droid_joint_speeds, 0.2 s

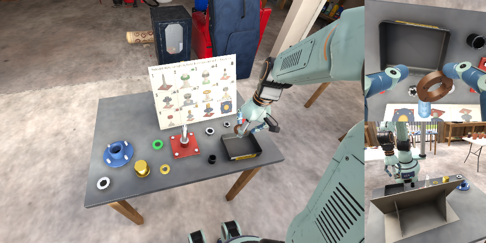R joints 21 5 117 8 49 -92, 361 -129 154, 3 4 -100, 41 91 5, 51, tips 0 -32 146, 30 16 147, -30 16 147. Torso joints 228. Base. Camera 50 193 650, 62 -15 -77, -23 -97 0

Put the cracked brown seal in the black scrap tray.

[0.10, 0.33, 0.17, -0.09, -0.50, 0.34, 0.75, 0.000, 0.000, 0.000, -0.005, -0.002, -0.005, 0.005, 0.000, 0.000, 0.000, 0.000, 0.000, 0.00]
